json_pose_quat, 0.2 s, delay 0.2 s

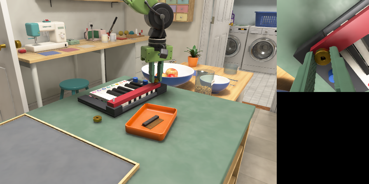R 925 213 892, 0 0 -100, -86 -52 0, 23. Camera 910 -559 1158, -6 93 -37, 100 7 1
{"arm": {"position": [0.925, 0.213, 0.892], "rotation": [0.001, -0.871, 0.491, 0.001], "gripper": 0.023}}

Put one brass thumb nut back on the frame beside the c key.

{"arm": {"position": [0.925, 0.213, 0.891], "rotation": [0.002, -0.662, 0.749, 0.000], "gripper": 0.015}}
